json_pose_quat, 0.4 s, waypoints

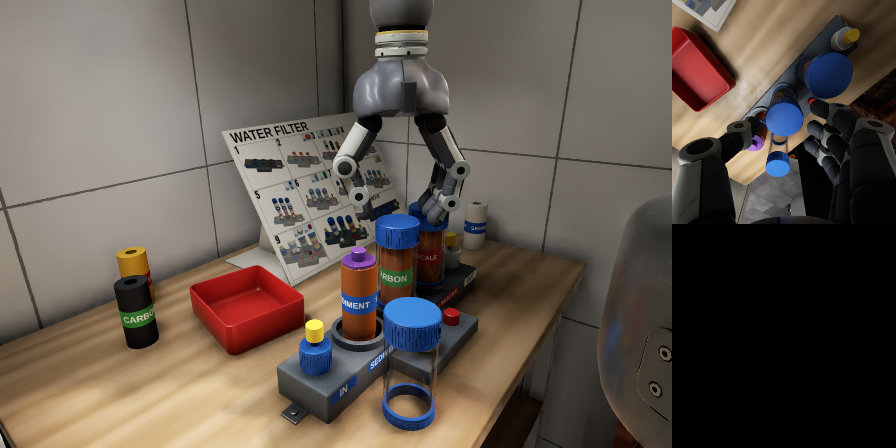R 519 74 916, 0 0 -100, -29 -96 0, 64, tips 0 -45 176, 30 42 178, 0 43 178, -30 42 178. Camera 41 310 1081, 90 -28 -34, -31 -95 -3
{"arm": {"position": [0.519, 0.074, 0.916], "rotation": [0.002, 0.989, -0.149, -0.002], "gripper": 0.064, "thumb": [0.000, -0.045, 0.176], "index": [0.030, 0.042, 0.178], "middle": [0.000, 0.043, 0.178], "ring": [-0.030, 0.042, 0.178]}}

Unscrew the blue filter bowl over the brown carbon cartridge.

{"arm": {"position": [0.519, 0.074, 0.899], "rotation": [0.000, 0.897, -0.443, -0.003], "gripper": 0.057, "thumb": [0.000, -0.040, 0.176], "index": [0.030, 0.037, 0.178], "middle": [0.000, 0.038, 0.178], "ring": [-0.030, 0.037, 0.178]}}
